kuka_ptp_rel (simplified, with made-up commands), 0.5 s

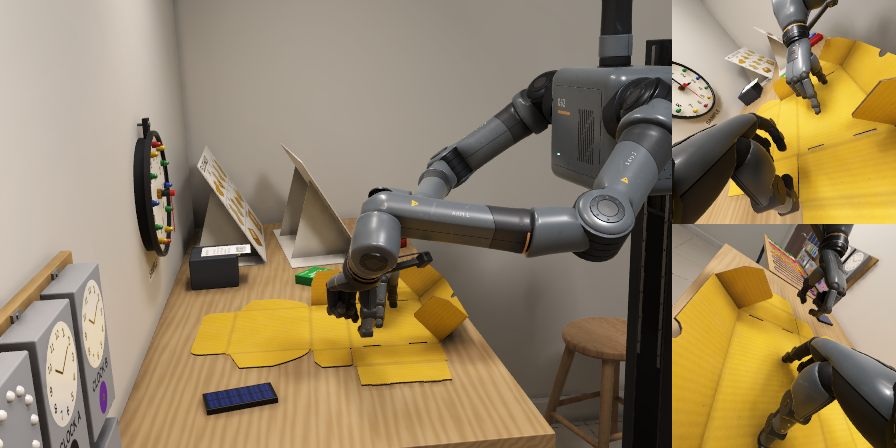R joints 48 30 -65 95 47 -51 14, 555 71 814, 1 1 -100, 54 84 1, 67, tips 16 -10 122, 29 104 124, 6 44 73, -13 40 66. L joints 38 42 -20 71 87 -78 -62, 640 255 857, 3 -10 -99, -28 95 -11, 20, tips 17 -21 107, 26 -70 109, 6 -44 74, -13 -41 65. Torso joints 644. Base. Camera 812 1451 1331, -12 -97 -23, -99 13 -5

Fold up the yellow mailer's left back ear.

R: PTP_REL {A1 0.00, A2 -0.01, A3 -0.01, A4 0.06, A5 -0.08, A6 -0.05, A7 0.08}
R: GRIP(64.9)
L: PTP_REL {A1 10.93, A2 -5.37, A3 -0.25, A4 -23.39, A5 0.61, A6 1.09, A7 -10.36}
L: GRIP(17.6)
L: SET_thumb({thumb_x 0.4, thumb_y -1.1, thumb_z 0.9})
L: SET_ring({ring_x 0.1, ring_y 0.8, ring_z 1.0})
